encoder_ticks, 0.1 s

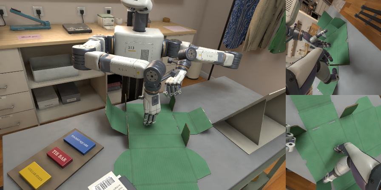R joints 99 10 -90 72 101 -96 34, 514 5 52, -58 -31 -75, 65 38 -66, 96, tips 16 -12 123, 21 104 125, 4 103 126, -12 106 122, -28 104 102. L joints 92 64 -79 140 71 -69 17, 426 157 62, 29 18 -94, -54 84 0, 14, tips 17 -27 106, 17 -68 107, 6 -43 74, -10 -40 66, -21 -39 59. Torso joints 553. Base. Camera 1174 -130 562, -83 15 -54, 11 99 10
3171,2160,1021,2873,3200,951,2432,96,16,-12,123,21,104,125,4,103,126,-12,106,122,-28,104,102,3098,2772,1153,3644,2858,1268,2241,14,17,-27,106,17,-68,107,6,-43,74,-10,-40,66,-21,-39,59,553,0,0,2048

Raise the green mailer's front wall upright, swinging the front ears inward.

3153,2161,1011,2873,3193,960,2429,96,16,-12,123,21,106,125,4,106,125,-12,107,122,-28,105,102,3094,2775,1124,3643,2831,1288,2245,13,17,-28,105,17,-66,106,6,-44,74,-10,-40,65,-21,-39,59,553,0,0,2048
